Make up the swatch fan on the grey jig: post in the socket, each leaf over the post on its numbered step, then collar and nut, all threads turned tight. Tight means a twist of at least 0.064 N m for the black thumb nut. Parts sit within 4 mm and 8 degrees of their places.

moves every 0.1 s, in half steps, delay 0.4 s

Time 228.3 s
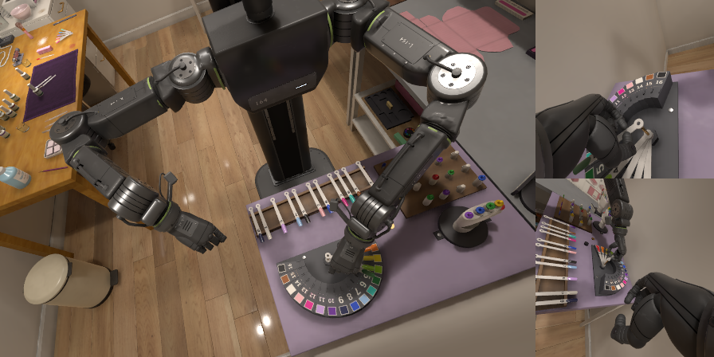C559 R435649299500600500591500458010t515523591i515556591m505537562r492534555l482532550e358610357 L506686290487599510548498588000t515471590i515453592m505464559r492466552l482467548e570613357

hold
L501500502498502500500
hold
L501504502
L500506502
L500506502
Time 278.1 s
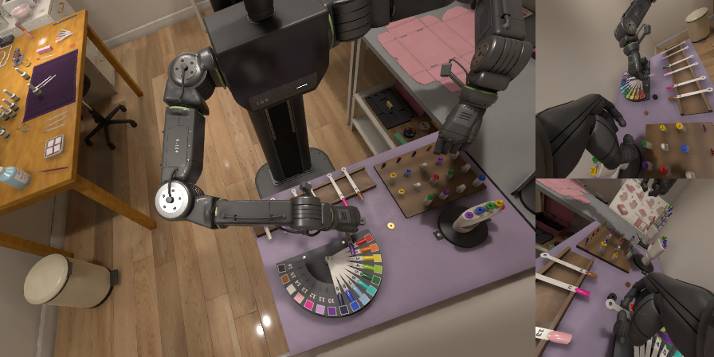C559 R513683313498599514600501503000t515529591i516547592m506537559r492534552l482533547e418635318 L572650344500600500559500581006t514475591i515447592m506464563r492466555l482467550e604608434

R474512448
R486518474498506500500
R494516492
hold
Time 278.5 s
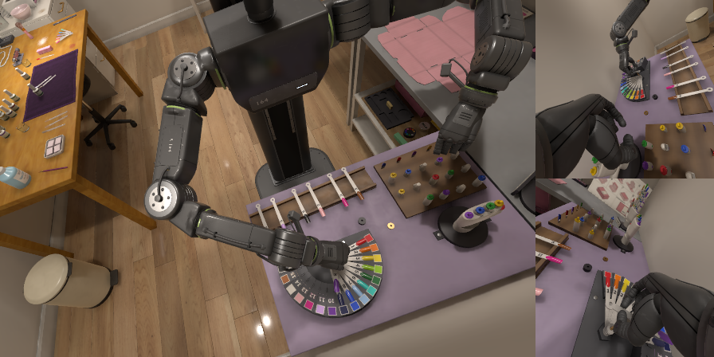C559 R503684291499599512599502489000t515529591i516547592m506537559r492534552l482533547e413633318 L572650344500600500559500581006t514475591i515447592m506464563r492466555l482467550e604608434

hold
hold
R500500502500498500500
R500500502502496500500
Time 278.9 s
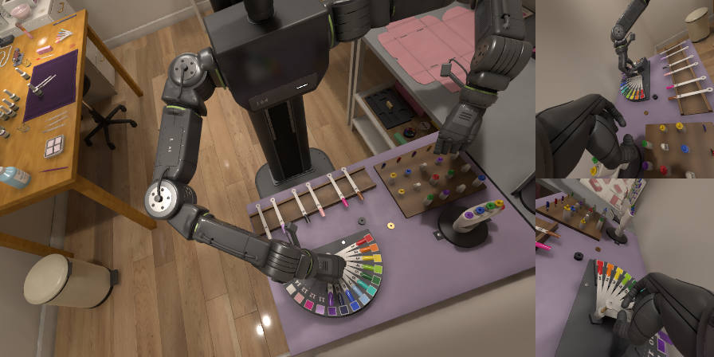C559 R501686287500599511599502486000t515529591i516547592m506537559r492534552l482533547e413634318 L572650344500600500559500581006t514475591i515447592m506464563r492466555l482467550e604608434

R498504501
R498506501
R498506501
R500506502
hold
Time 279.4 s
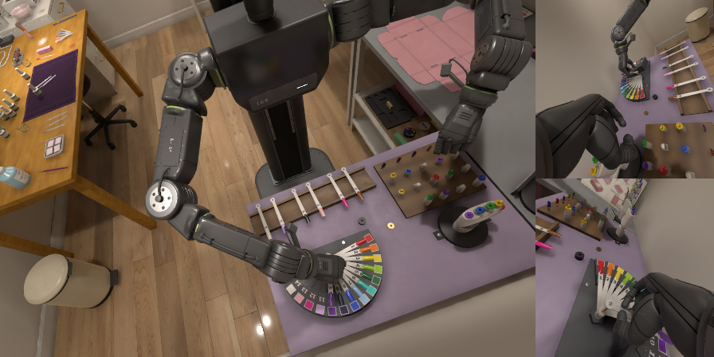C559 R501687287500599512599502488000t515529591i516547592m506537559r492534552l482533547e413634318 L572650344500600500559500581006t514475591i515447592m506464563r492466555l482467550e604608434

hold
hold
hold
R498506501
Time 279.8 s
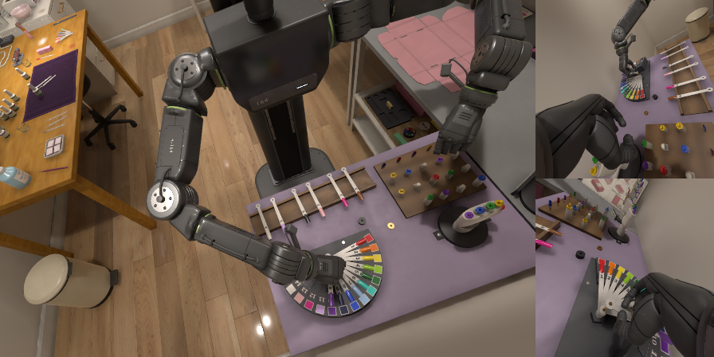C559 R501688287499599512599502488000t515529591i516547592m506537559r492534552l482533547e414635318 L572650344500600500559500581006t514475591i515447592m506464563r492466555l482467550e604608434

R498514501500502500500
R498520501
R498520501
R496516501
R496510501502500499500
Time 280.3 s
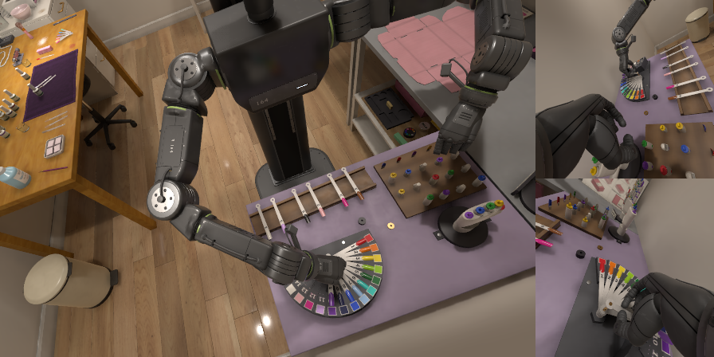C559 R501689287499599512599502488000t515529591i516547592m506537559r492534552l482533547e414635319 L572650344500600500559500581006t514475591i515447592m506464563r492466555l482467550e604608434

R498506501
R500506502
hold
hold
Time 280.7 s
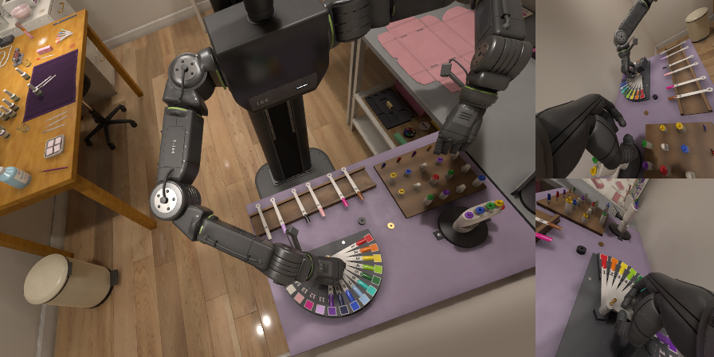C559 R501692287499599512599502487000t515529591i516547592m506537559r492534552l482533547e414637319 L572650344500600500559500581006t514475591i515447592m506464563r492466555l482467550e604608434

hold
hold
Rt500501500i500499499
Rt500499500i500499500
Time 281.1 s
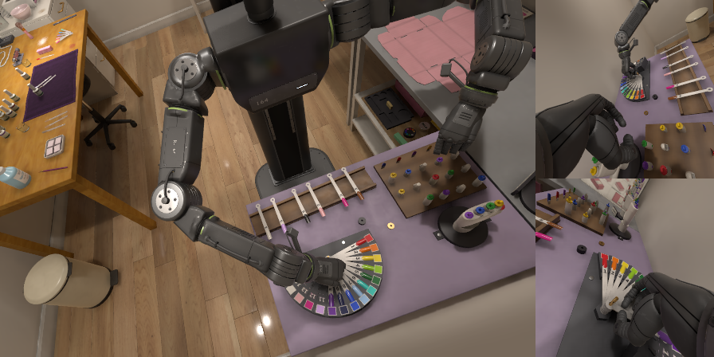C559 R501693287500599513599502487000t515529591i516547592m506537559r492534552l482533547e415638319 L572650344500600500559500581006t514475591i515447592m506464563r492466555l482467550e604608434

Ri500501500
Rt500498500i500502500
Rt500496500i499506500m500500501r500500501l500500501
Rt500497500i499506500m500500502r500500502
Rt500499500m500500503l500500501
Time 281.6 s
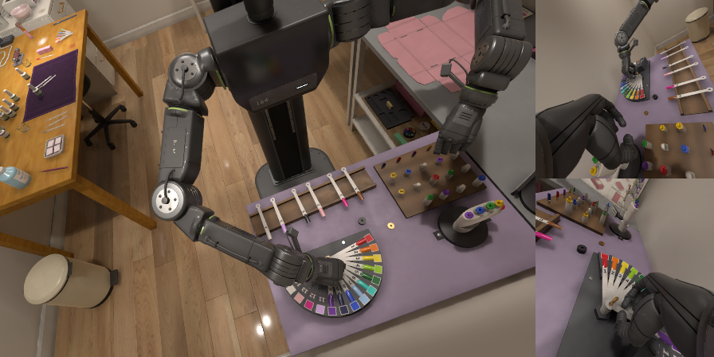C559 R501693287500599513599502487000t515528591i516546592m506537559r492534552l482533547e415638319 L572650344500600500559500581006t514475591i515447592m506464563r492466555l482467550e604608434

Rr500500502l500500501
R498492501l500500501
R498482501l500500501
R495462505l500500501
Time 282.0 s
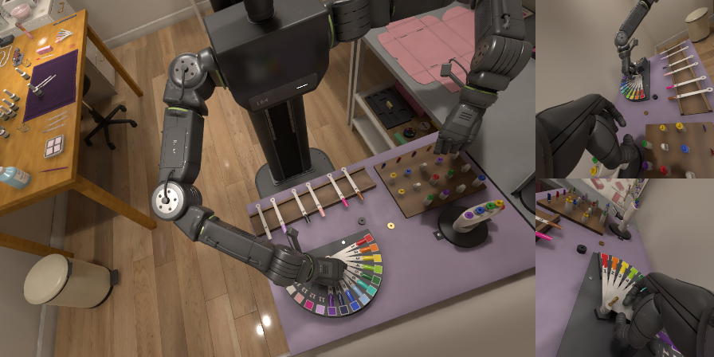C559 R501693287500599513599502487006t515525591i515552592m506537560r492534554l482533548e415638319 L572650344500600500559500581006t514475591i515447592m506464563r492466555l482467550e604608434

R488442515500496500500
R469444540502490500500
R444466574502480499500i500500499m499500501e431482513
R422492604504472499500e411490527
R410506624504466499500
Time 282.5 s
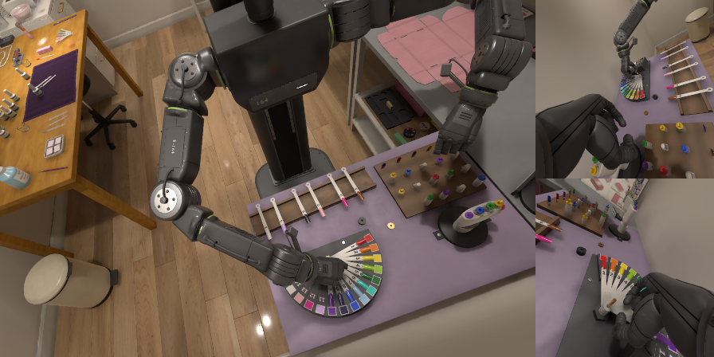C559 R501690287500599513599502487006t515526591i515553592m506537562r492534555l482533549e413635319 L572650344500600500559500581006t514475591i515447592m506464563r492466555l482467550e604608434

R407510629504464499500
R407510629504464499500
R407510629506464500500
R407512627506464500500
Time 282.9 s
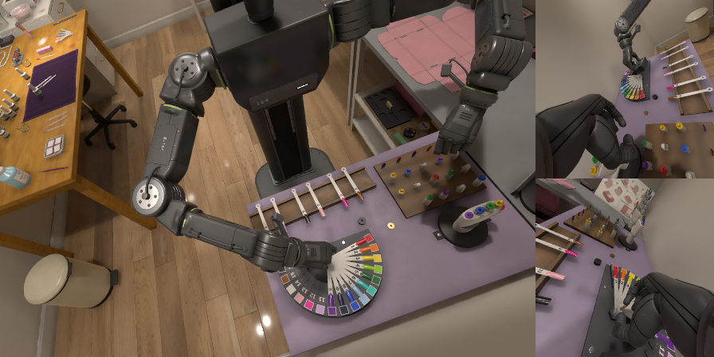C559 R491684300498599514600502499006t515526591i515553591m505537562r492534555l482533550e399633323 L572650344500600500559500581006t514475591i515447592m506464563r492466555l482467550e604608434

R418522611506468501500
R436540587504476501500e458496537
R461552556504484501500
R480550528
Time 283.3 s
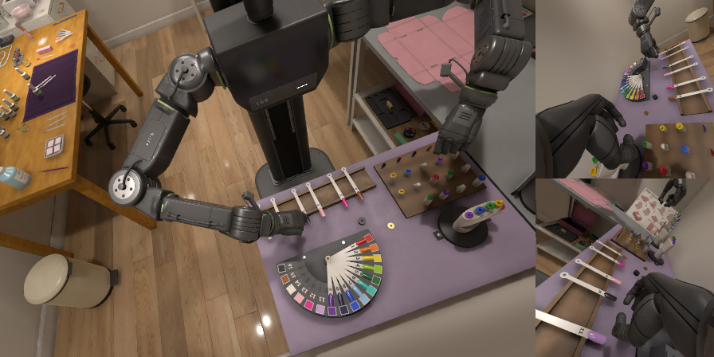C559 R475686322496599515598501520006t515526591i515553591m505537563r492534555l482533550e383632332 L572650344500600500559500581006t514475591i515447592m506464563r492466555l482467550e604608434

R491534510
R497518503
hold
hold
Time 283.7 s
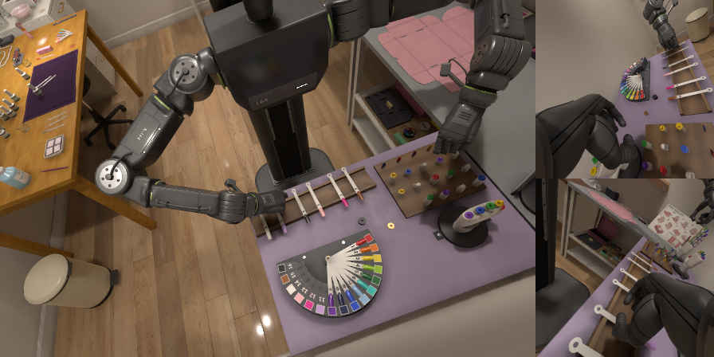C559 R465692336494599515594501533006t515526591i515553591m505537563r492534555l482533550e377632337 L572650344500600500559500581006t514475591i515447592m506464563r492466555l482467550e604608434

hold
R500498502
hold
R500502502
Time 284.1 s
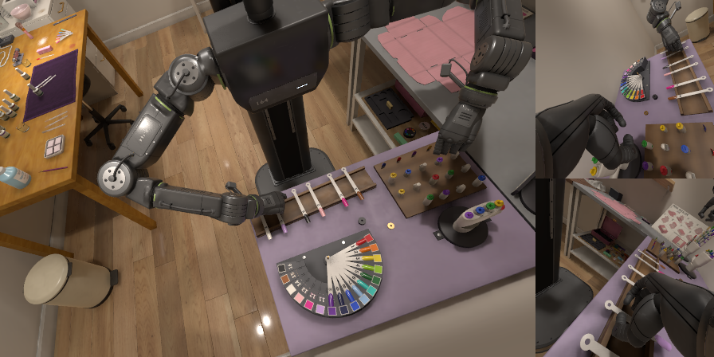C559 R464696337493598516594501534006t515526591i515553591m505537563r492534555l482533550e377633337 L572650344500600500559500581006t514475591i515447592m506464563r492466555l482467550e604608434

R502508500
R502514500
R500516500
R500512502
hold
R500502502
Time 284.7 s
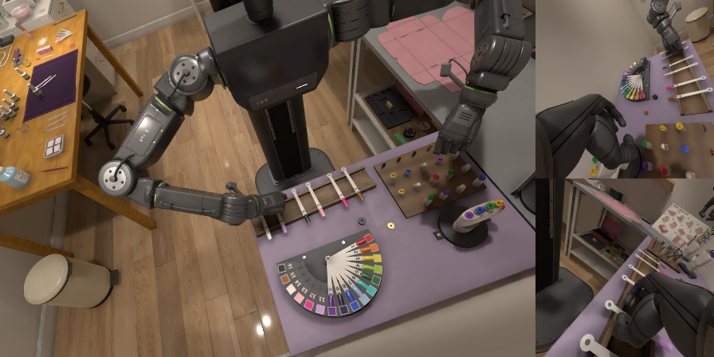C559 R464697337493598516594501534006t515526591i515553591m505537563r492534555l482533550e378634337 L572650344500600500559500581006t514475591i515447592m506464563r492466555l482467550e604608434

Rt500500499
Rt500504499i500496500
Rt500504500
Ri500495500
Rt500502500i500495500
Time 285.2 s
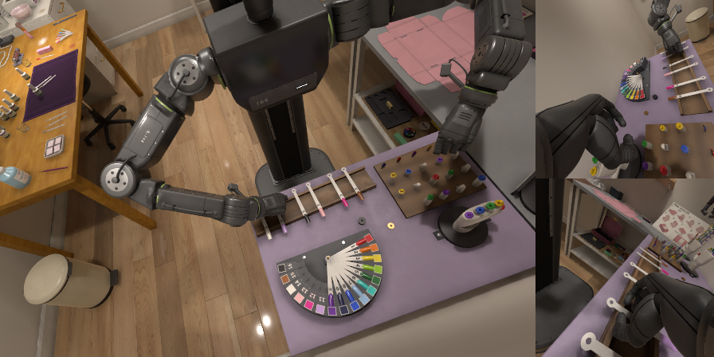C559 R464699337493598516594501534006t515526591i515553591m505537563r492534555l482533550e378635337 L572650344500600500559500581006t514475591i515447592m506464563r492466555l482467550e604608434

Rt500502500
Rt500501500
Rt500501499i500498499m500500499r500500499
Rm500500498r500500498l500500498
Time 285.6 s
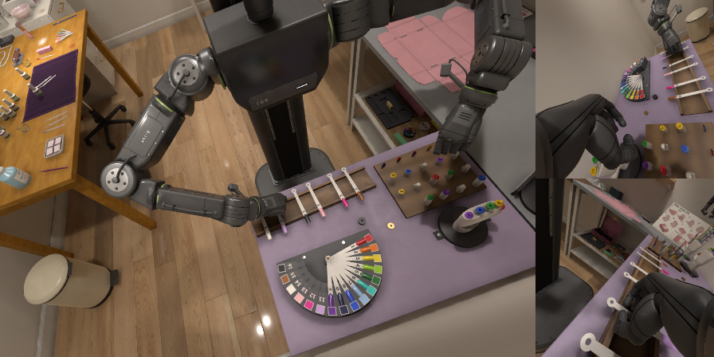C559 R464699337493598516594501534000t515530591i515549591m505536562r492534555l482533550e378635337 L572650344500600500559500581006t514475591i515447592m506464563r492466555l482467550e604608434

R500496502t500502499i500497499m500500497
R500490502r500500498
R500486502
R498484501
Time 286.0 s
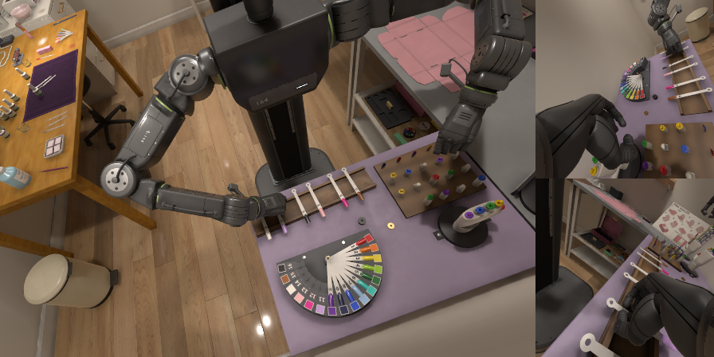C559 R464699337493598516594501534000t515529591i515547592m505536561r492534554l482533549e378635337 L572650344500600500559500581006t514475591i515447592m506464563r492466555l482467550e604608434

R498486501m500500499r500501499l500500499
hold
hold
R500498502
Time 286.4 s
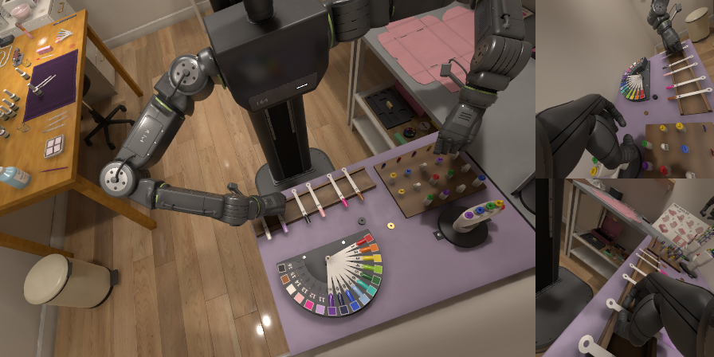C559 R465697337493598516594501534000t514529591i515547592m505536559r492534553l482533548e378634337 L572650344500600500559500581006t514475591i515447592m506464563r492466555l482467550e604608434

hold
hold
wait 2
R500500502
hold
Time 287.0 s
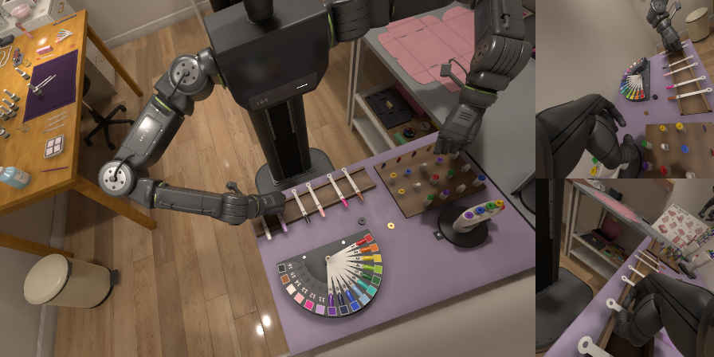C559 R465696337493598516594501534000t514529591i515547592m505536558r492534552l482533547e377634337 L572650344500600500559500581006t514475591i515447592m506464563r492466555l482467550e604608434

hold
R500488502
R500474500
R503452495500504500500
R513436483500508500500
R533440453500518500500
R555454421498528500500
R572476397498538500500e558502453
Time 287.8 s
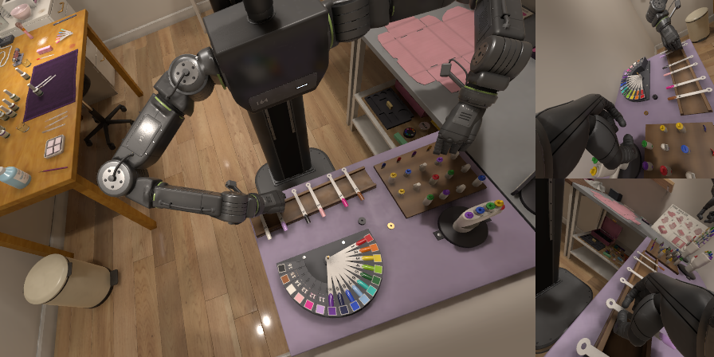C559 R465694337493598516594501534000t514529591i515547592m505536558r492534552l482533547e377633337 L572650344500600500559500581006t514475591i515447592m506464563r492466555l482467550e604608434

R581488385498544500500
R585496379498546500500
R585498379496546501500
R584500381496546501500
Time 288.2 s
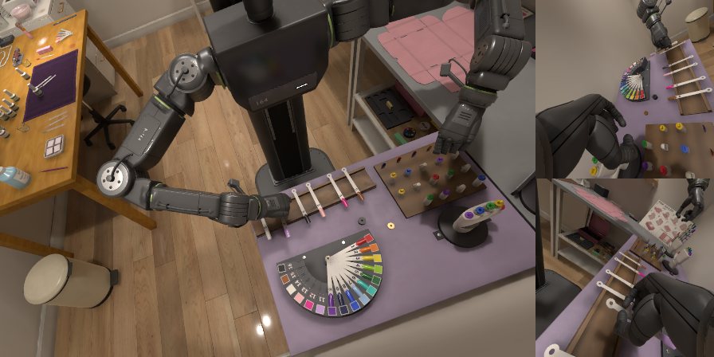C559 R471684327495598517597501523000t514529591i515547592m505536558r492534552l482533547e380631334 L572650344500600500559500581006t514475591i515447592m506464563r492466555l482467550e604608434

R579500386496544501500
R569502402496540499500e578500469
R555504421496532499500
R536512449496522499500
